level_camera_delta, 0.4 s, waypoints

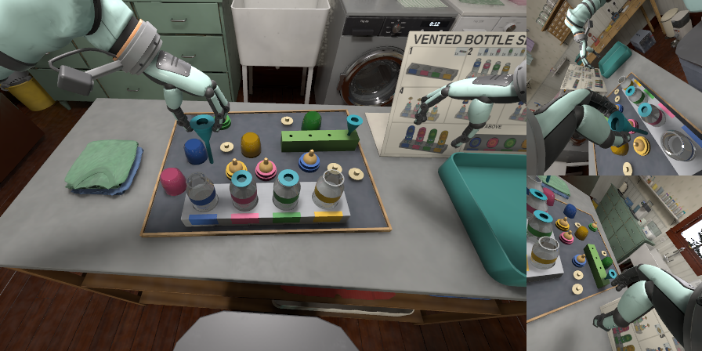R 305 276 299, 0 100 0, -52 0 85, 56, tips 13 5 104, 17 74 105, 3 74 106. L -102 250 285, 0 100 1, -100 0 -9, 30, tips 12 -17 105, 18 -60 105, 3 -60 106. Base. Head 3 45. Camera 492, -1 81 59, 100 1 0

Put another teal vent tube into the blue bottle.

R500500500t500500500i500499500m500500500 L468506469498518500498t501499500i500500500m500501500 B500500500
